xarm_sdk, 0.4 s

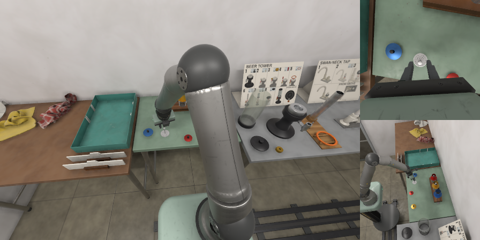R 516 189 88, 25 7 -97, 26 -97 0, 34. Base. Camera 9 142 724, 64 -6 -76, -9 -100 0
arm.set_servo_cartesian([516.3, 189.0, 87.5, -179.8, -15.0, 14.9])
arm.set_gripper_position(266)
base.move(0.0, 0.0, 0.0)

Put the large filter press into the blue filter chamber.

arm.set_servo_cartesian([516.6, 189.9, 62.3, -179.8, -14.9, 14.9])
base.move(0.0, -0.1, 0.0)
